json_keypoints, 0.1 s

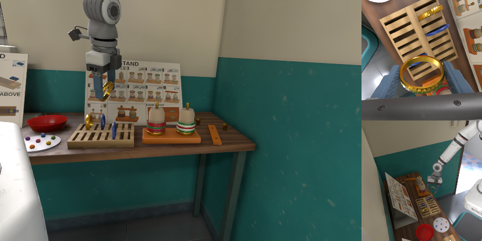R 391 313 185, 7 24 -97, 73 64 22, 67. Base. Camera 164 -290 302, 64 70 -32, 75 -66 7
{"arm": {"points": [381.8, 284.0, 301.4, 358.6, 285.0, 175.8, 422.5, 341.1, 194.7]}, "base": [0.0, 0.0, 0.000]}

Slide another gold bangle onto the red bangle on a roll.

{"arm": {"points": [407.7, 259.3, 298.1, 379.2, 280.0, 176.1, 445.7, 325.4, 196.6]}, "base": [-0.2, 0.1, 0.000]}
